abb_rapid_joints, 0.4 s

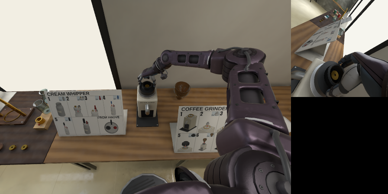R joints 91 52 -111 81 118 -39 -40, 559 -218 273, -1 -1 -100, 60 80 -1, 70, tips 13 -2 105, 20 81 105, 5 81 106, -8 34 55, -18 32 50. Torso joints 776. Base. Head -22 51. Camera 121 -32 751, 58 -23 -78, -37 -93 0
MoveAbsJ [90.8,52.2,-110.9,81.0,117.6,-38.8,-39.8], vmax, fine, tool0;
g_MoveTo 70.1;
Set_thumb [12.9,-1.8,104.7];
Set_index [19.6,80.8,105.5];
Set_middle [4.9,80.9,105.5];
Set_ring [-8.4,33.9,55.1];
Set_little [-18.1,32.4,49.6];
Set_torso [776.1];
Set_base [0.0,0.0,0.0];
Set_head [-21.8,51.2];

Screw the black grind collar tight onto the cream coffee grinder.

MoveAbsJ [81.6,37.5,-95.6,48.3,129.8,-79.1,-96.1], vmax, fine, tool0;
g_MoveTo 69.9;
Set_thumb [12.8,-2.6,104.9];
Set_index [19.6,80.2,105.4];
Set_middle [4.9,80.8,105.5];
Set_ring [-8.4,33.9,55.2];
Set_little [-17.6,32.4,49.2];
Set_base [0.0,-0.1,0.0];
